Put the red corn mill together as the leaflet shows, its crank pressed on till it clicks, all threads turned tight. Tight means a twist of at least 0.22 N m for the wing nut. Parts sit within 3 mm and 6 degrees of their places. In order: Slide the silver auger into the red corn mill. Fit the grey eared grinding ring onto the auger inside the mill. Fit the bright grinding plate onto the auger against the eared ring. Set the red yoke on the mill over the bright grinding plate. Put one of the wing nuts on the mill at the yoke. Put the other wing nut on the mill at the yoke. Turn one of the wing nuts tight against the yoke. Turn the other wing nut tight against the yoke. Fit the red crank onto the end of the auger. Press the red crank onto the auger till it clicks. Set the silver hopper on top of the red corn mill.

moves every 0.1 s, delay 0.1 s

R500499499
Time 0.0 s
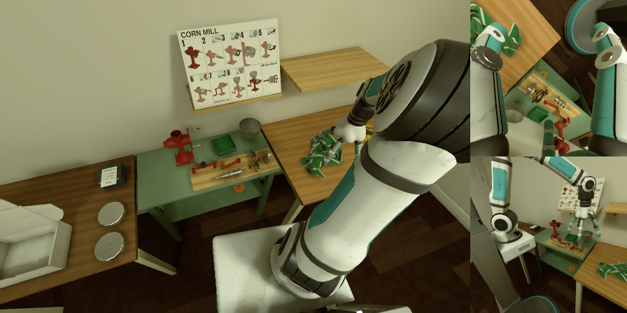C554 R599650367500600500401500483158t500410647i585472647m553573647r447573647l415472647e556535291 E491554

B501496500
B504484500
B507470500
B510457501
B513449501
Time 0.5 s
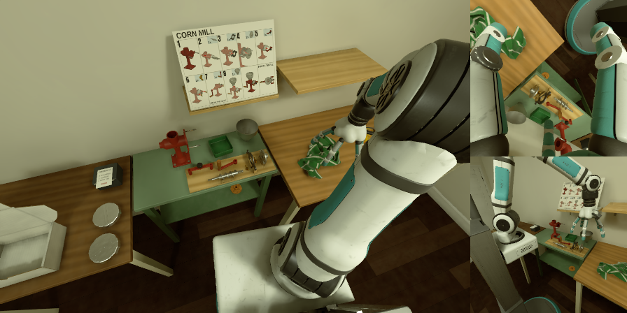C554 R600649368500600500401500483158t500410647i585472647m553573647r447573647l415472647e555535291 E491554

B514445501
B513448500
B511455500
B508467500
B504481501
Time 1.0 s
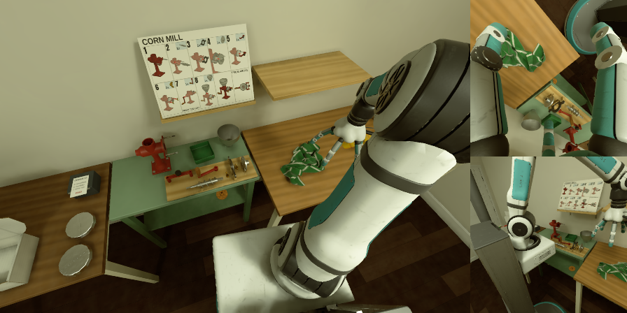C554 R598650367500600500401500483158t500410647i585472647m553573647r447573647l415472647e552535290 E491554

hold
hold
hold
hold
hold
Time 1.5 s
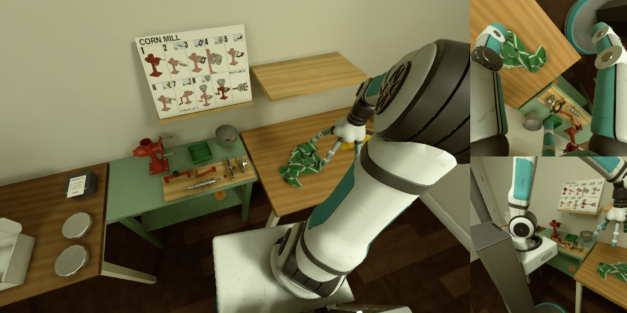C554 R599649367500600500401500483158t500410647i585472647m553573647r447573647l415472647e556535291 E491554

hold
hold
hold
hold
R500499499
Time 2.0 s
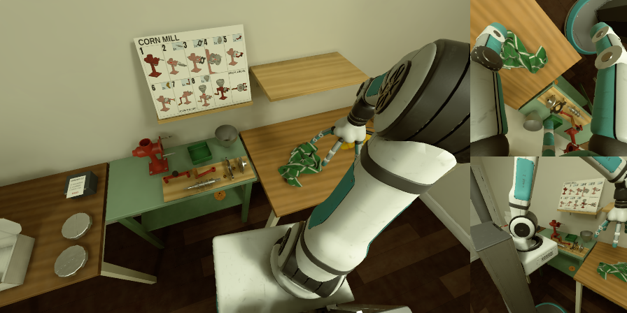C554 R599650367500600500401500483158t500410647i585472647m553573647r447573647l415472647e556535291 E491554

hold
Re498505497
R500499499e498508496
Re497509495
Re497510495
Re497512494
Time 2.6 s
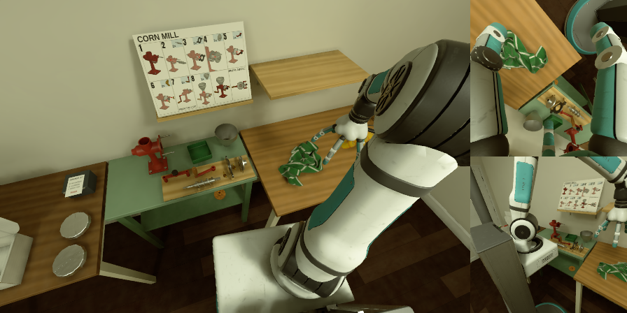C554 R599646367500600500401500483158t500410647i585472647m553573647r447573647l415472647e555534290 E491554

Re496513494
Re496515494
Re496517493
R500498499e496518493
Re496518493
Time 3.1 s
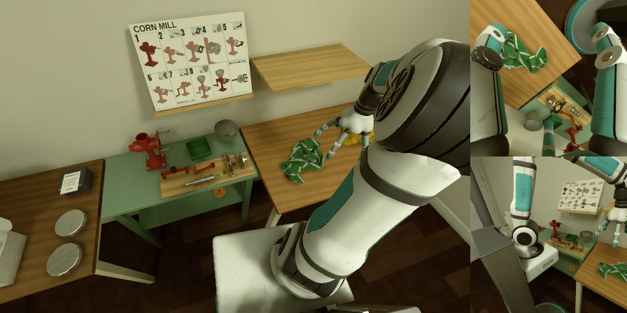C554 R599638367500600500401500483158t500410647i585472647m553573647r447573647l415472647e553533286 E491554

Re497519494
Re497519494
Re497519495
Re497519495
Re497519496
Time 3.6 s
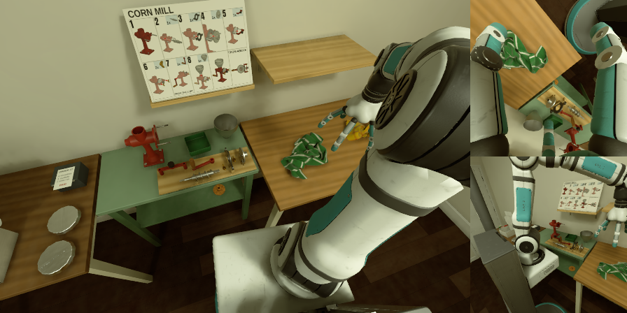C554 R599626367500600500401500483158t500410647i585472647m553573647r447573647l415472647e551532283 E491554

Re498519496
Re498519496
Re498519497
R500500499e498519497
Re499519497
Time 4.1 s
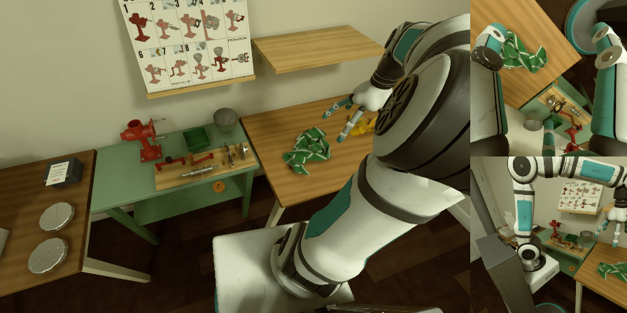C554 R599615367500600500401500483158t500410647i585472647m553573647r447573647l415472647e549532281 E491554

Re499519498
Re499519498
Re499516499
Re500511500
Re500508500
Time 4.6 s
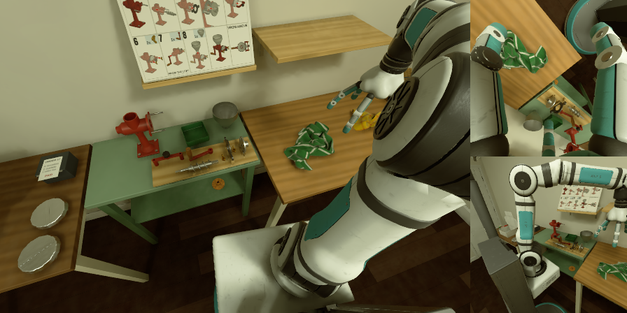C554 R599605367500600500401500483158t500410647i585472647m553573647r447573647l415472647e549532279 E491554

R501501499
Re500504500
hold
hold
hold
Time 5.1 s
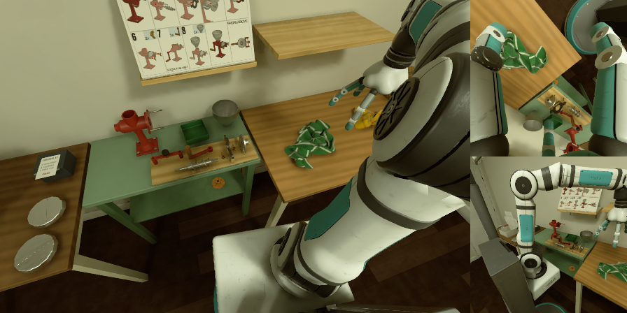C554 R599602367500600500401500483158t500410647i585472647m553573647r447573647l415472647e549532279 E491554

hold
Ri501500500l499500500
Ri507498497l493498497
Ri514496493l486496493
Ri523493485l477493485
Ri519494487l481494487
hold
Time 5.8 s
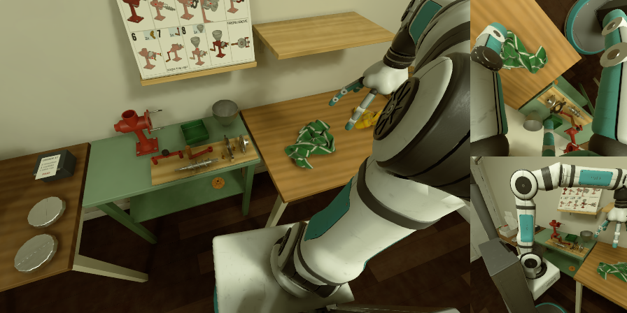C554 R599602367500600500401500483158t500410647i602467638m553573647r447573647l398467638e549532279 E491554

Ri507497494l493497494
hold
hold
Rt500502499i495502504m498498500r502498500l505502504
Ri484506512m495493502r508489504l516506512
Rt500503499i483506512m494492502r508488504l517506512
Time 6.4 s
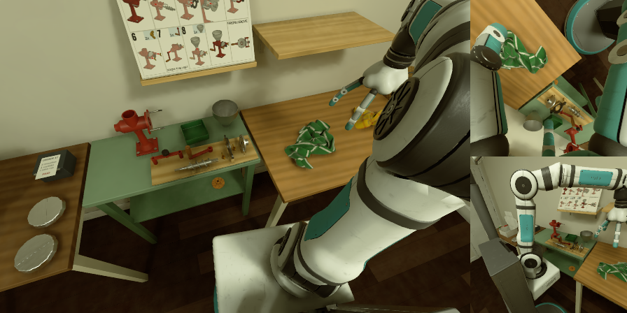C554 R599602367500600500401500483158t500411646i610464632m552571647r448571647l390464632e549532279 E491554

Rt500505500i483506511m494492502r508488503l517506511
Rt500506501i482506509m495493501r506492501l518506509
Rt500507501i481506508m495493501r505494500l519506508
Rt500507501i481506507m496494500r505494500l519506507
Rt500507500i481506505m496494499r504494499l519506505
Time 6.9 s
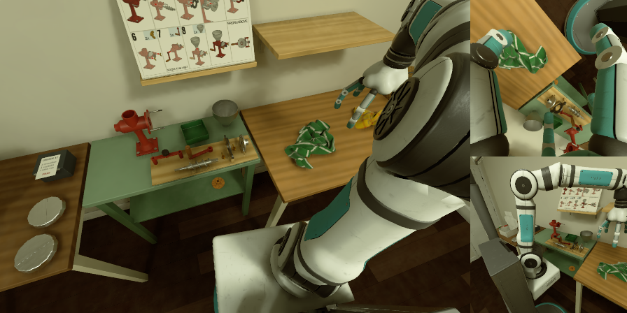C554 R599602367500600500401500483134t500419647i582474648m543560649r459557650l418474648e549532279 E491554

Rt500506500i481506504m496495499r504494499l519506504
Ri480506503m496495499r504495499l520506503
Ri483505501m496494499r504495499l517505501
Ri487504500m496494499r504495499l513504500
Ri491503499m497495499r503495498l509503499
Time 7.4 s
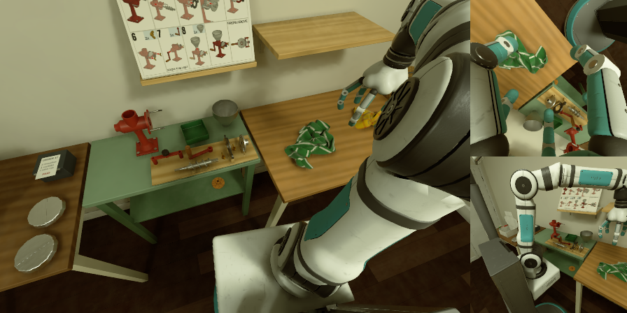C554 R599602367500600500401500483115t500426647i555482653m537552648r465548649l445482653e549532279 E491554

Ri493502498r503495498l507502498
Ri494502498l506502498
R500499499i494502498l506502498
Ri494502498l506502498
Ri494502497l506502497
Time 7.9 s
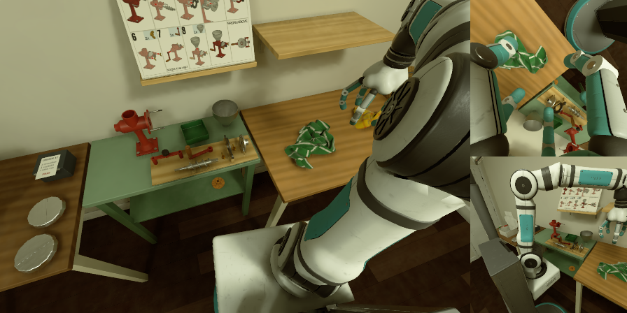C554 R599602367500600500401500483108t500426647i544486650m535548647r469543647l456486650e549532279 E491554

Ri495502497l505502497
Ri496501497l504502497
R496503500
R487508501501498499500
R477513502502497499500
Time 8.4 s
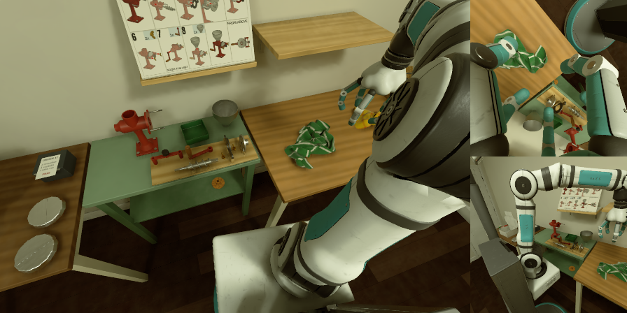C554 R597603367500600500401500483108t500426647i537488646m535548647r469543647l463488646e548532279 E491554

R470518503503497499500
R464522504
R459525504502498500500
R456527505502498500500
R455527505
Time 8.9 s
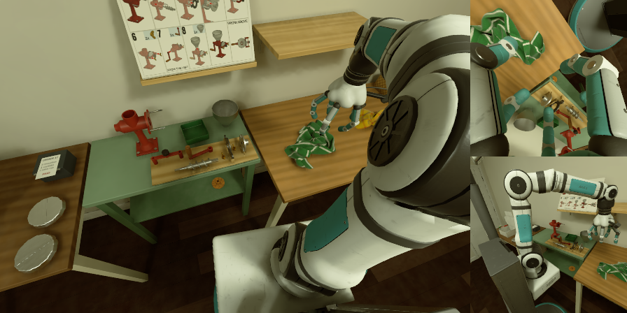C554 R578615370502600504402503478108t500426647i537488646m535548647r469543647l463488646e545531274 E491554

R455526505501499501500
R455526505
R456527505
R456527505500499501500
R455526506
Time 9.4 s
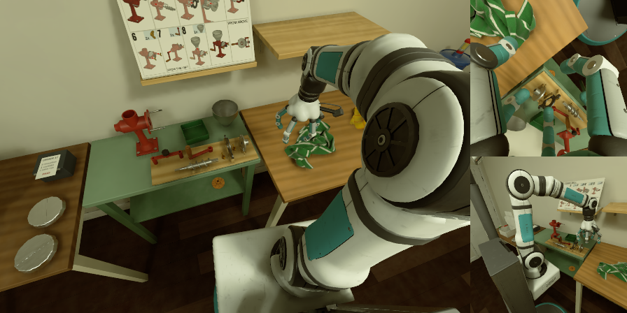C554 R553630373502600505403503477108t500426647i537488646m535548647r469543647l463488646e544531275 E491554

R455526506
R456526505500499501500
R456526505
R455526505500499501500
R455526504
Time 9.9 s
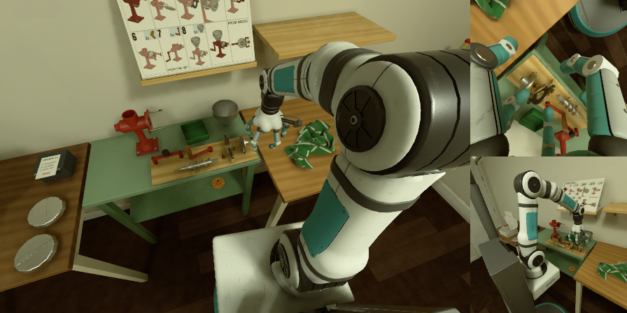C554 R528645376502600504403503475108t500426647i537488646m535548647r469543647l463488646e542532285 E491554

R456526504501499501500
R456526504
R455526504
R456526503500499502500
R456525503501499502500
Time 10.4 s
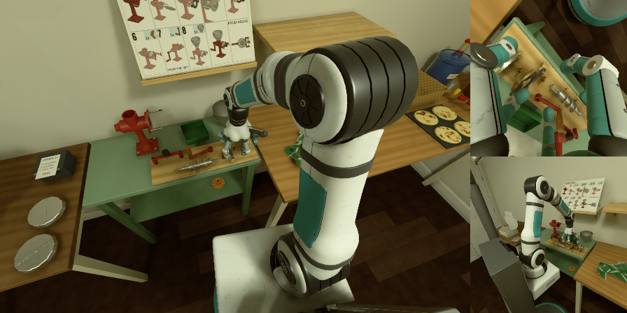C554 R502661378501600504403502474108t500426647i537488646m535548647r469543647l463488646e533536298 E491554

R456525503501499502500
R458524503
R461523503501499501500
R465520502501498502500
R471517501501498502500
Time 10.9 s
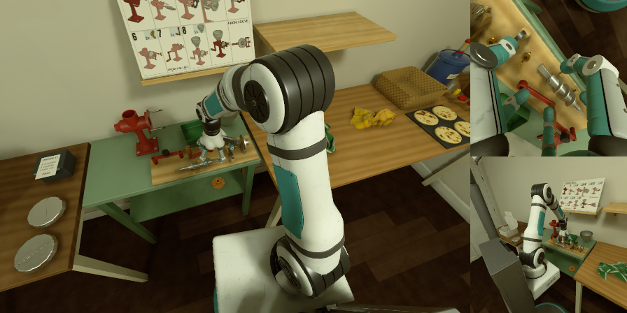C554 R479675380500600505404501472108t500426647i537488646m535548647r469543647l463488646e520544310 E491554

R477513501
R481511501501499501500
R488507501
R496502500
R500499499
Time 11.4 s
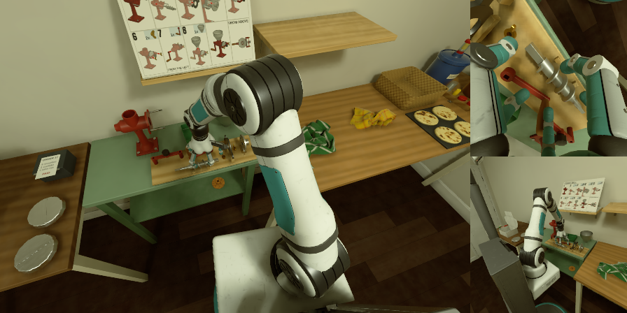C554 R468681381498600506405500470108t500426647i537488646m535548647r469543647l463488646e513550314 E491554

hold
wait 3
R502498500
hold
hold
hold
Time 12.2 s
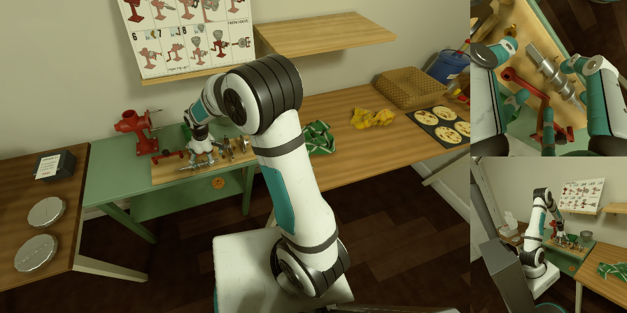C554 R468681381498600507405500470108t500426647i537488646m535548647r469543647l463488646e513550314 E491554

R502508499500499500500
R502517499
R502521499
R502520499
R502516499
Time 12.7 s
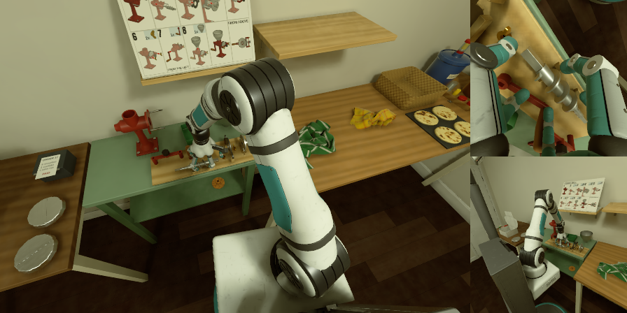C554 R468688381498600506405500469108t500426647i537488646m535548647r469543647l463488646e511553317 E491554

R501512500
R501506500
hold
hold
hold
Rt500510500i492503502m491488500r507491501l508502502
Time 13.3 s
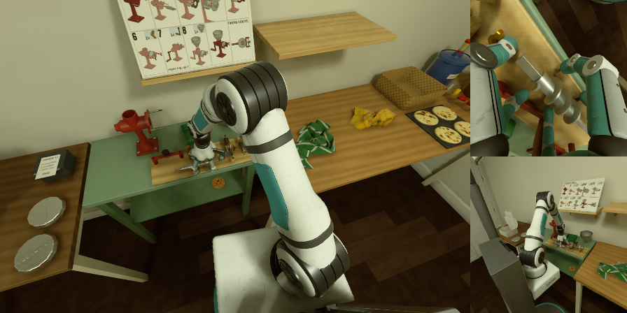C554 R468693381498600506405500469108t500426647i537488646m535548647r469543647l463488646e509555320 E491554

Rm495494503r505494503
Ri492503502m495494503r505494503l508502502
Rt500503500i492503501m495494503r505494503l508502501
Rt500503500i492503501m495492502r505494502l508502501
Rt500504500i492503501m494491501r505494502l508503501
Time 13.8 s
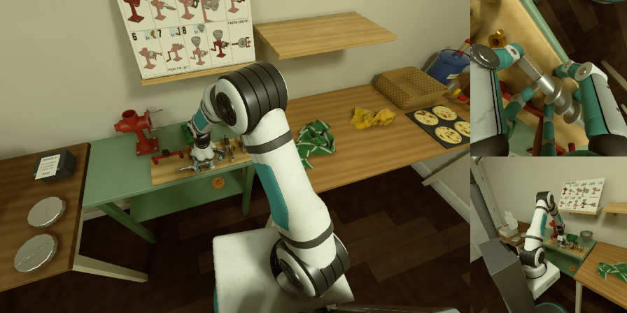C554 R468693381498600507405500469089t500435647i528491649m528539650r473536651l472491649e509555320 E491554

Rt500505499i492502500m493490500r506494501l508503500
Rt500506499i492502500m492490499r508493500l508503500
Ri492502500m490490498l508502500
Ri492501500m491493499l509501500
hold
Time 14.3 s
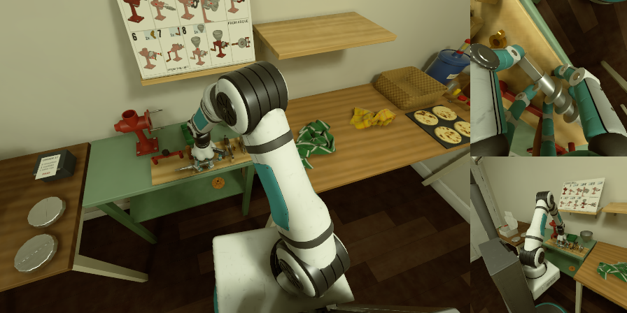C554 R468692381498600506405500469080t500437646i525492652m525530652r474533653l474493653e509555320 E491554

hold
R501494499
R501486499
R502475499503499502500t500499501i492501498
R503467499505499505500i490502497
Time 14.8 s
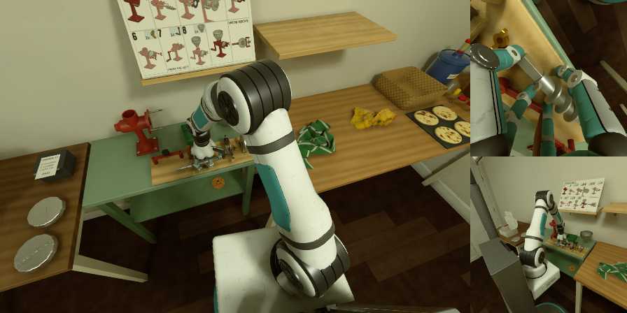C554 R469689381498600507405500469079t500438646i525492653m525530653r474532653l475493654e510554318 E491554

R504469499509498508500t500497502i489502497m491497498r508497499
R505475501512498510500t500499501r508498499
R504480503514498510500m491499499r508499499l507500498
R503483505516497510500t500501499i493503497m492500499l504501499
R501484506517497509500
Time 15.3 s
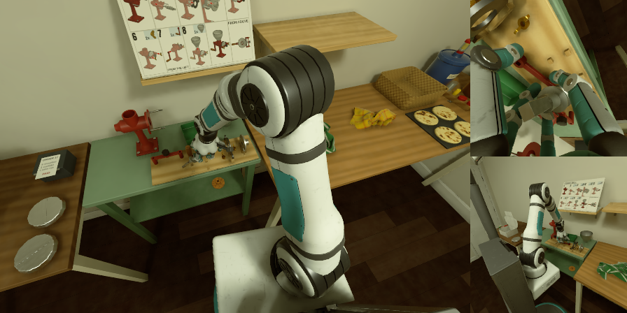C554 R469675383482595527407492465079t500436648i515494651m525528652r474531653l482493652e519543307 E491554

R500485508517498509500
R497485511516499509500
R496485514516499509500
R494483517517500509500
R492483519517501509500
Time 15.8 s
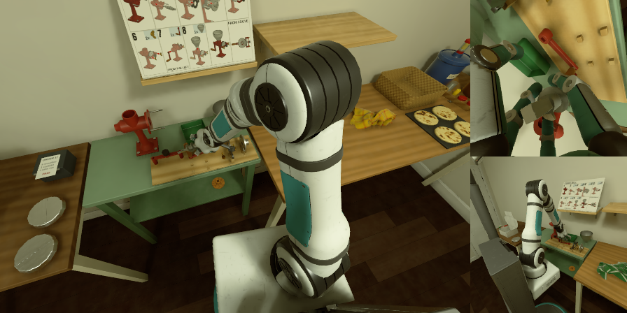C554 R467667390466577553410489458079t500436647i512496649m526528652r474532653l483494652e523540302 E491554

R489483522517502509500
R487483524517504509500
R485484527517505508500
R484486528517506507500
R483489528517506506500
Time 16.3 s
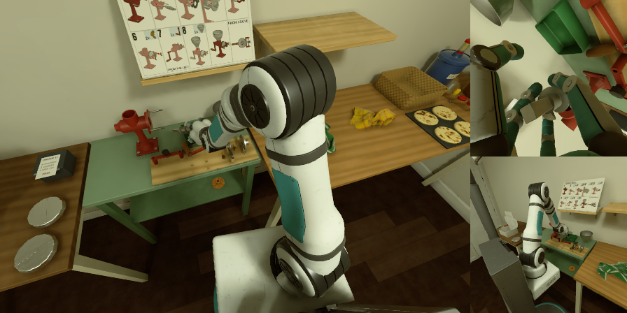C554 R459658405461551577409489461079t500436647i512496649m526528652r475532653l483494652e519543306 E491554

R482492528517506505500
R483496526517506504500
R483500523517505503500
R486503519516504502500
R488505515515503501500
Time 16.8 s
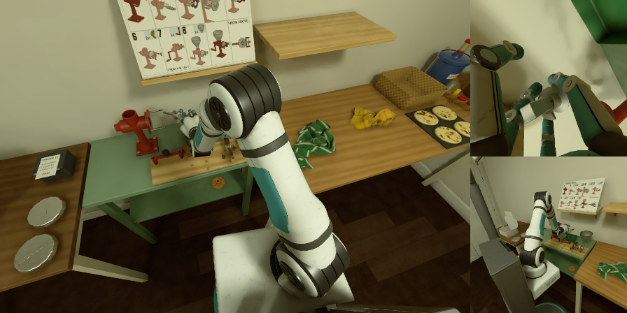C554 R450656420467522592406494468079t500436647i512496649m526528652r475532653l483494652e507555317 E491554

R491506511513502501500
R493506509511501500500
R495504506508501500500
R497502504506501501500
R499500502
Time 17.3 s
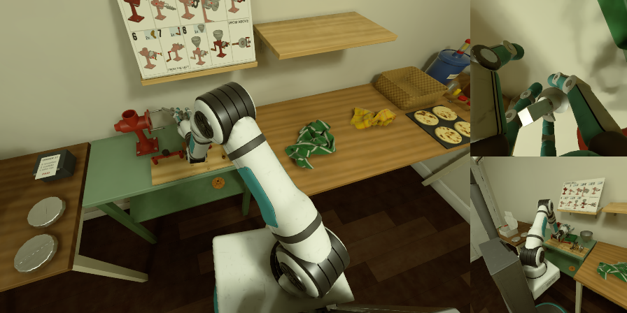C554 R445659426470503595405500470079t500436647i511496649m527527652r476533653l483494652e498569325 E491554

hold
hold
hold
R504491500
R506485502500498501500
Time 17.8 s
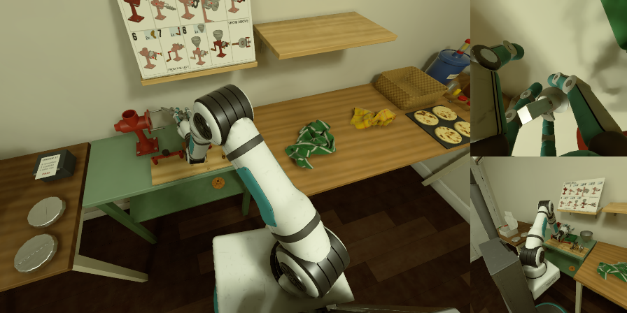C554 R445659426470501596404500470079t500436647i511496649m527527652r476533653l483494652e497571326 E491554

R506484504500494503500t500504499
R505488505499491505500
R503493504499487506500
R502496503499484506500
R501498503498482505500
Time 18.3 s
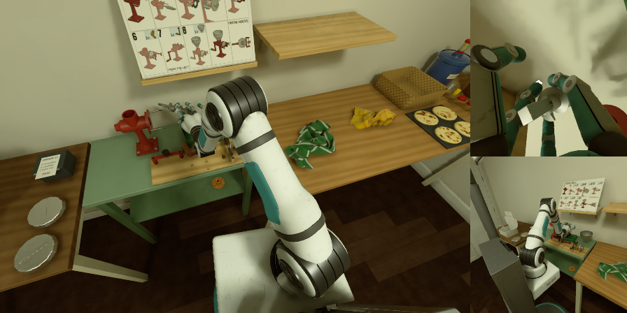C554 R446654429455500589411494455077t500440646i511496649m527528652r476533653l483494652e503567328 E491554

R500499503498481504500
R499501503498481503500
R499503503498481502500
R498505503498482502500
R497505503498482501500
